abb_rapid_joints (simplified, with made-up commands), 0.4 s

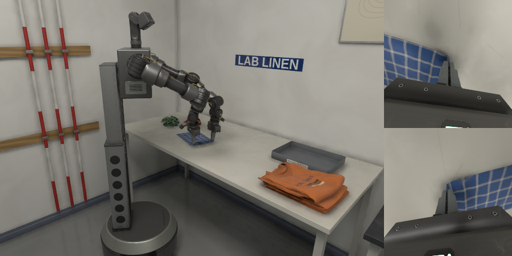R joints 64 -2 -111 79 -55 -23 148, 410 47 37, 4 17 -98, -32 93 15, 2. L joints 69 -8 -124 37 -62 9 -17, 560 100 34, -6 12 -99, 33 -93 -13, 2. Torso joints 904. Base. Camera 147 -1684 736, 14 94 -32, 99 -14 1
T_ROB_R: MoveAbsJ [63.7,-2.1,-110.8,79.2,-54.8,-22.8,148.5], v10, fine, tool0;
T_ROB_R: g_MoveTo 2.3;
T_ROB_L: MoveAbsJ [69.4,-8.0,-123.9,36.9,-62.3,8.6,-17.4], v10, fine, tool0;
T_ROB_L: g_MoveTo 2.4;
Set_torso [904.1];
Set_base [0.0,0.0,0.0];

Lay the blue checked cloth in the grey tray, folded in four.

T_ROB_R: MoveAbsJ [70.3,-8.7,-110.2,86.5,-68.7,-25.2,158.2], v150, fine, tool0;
T_ROB_R: g_MoveTo 1.0;
T_ROB_L: MoveAbsJ [75.1,12.5,-108.8,72.7,-63.5,-7.1,-3.3], v400, fine, tool0;
T_ROB_L: g_MoveTo 0.0;
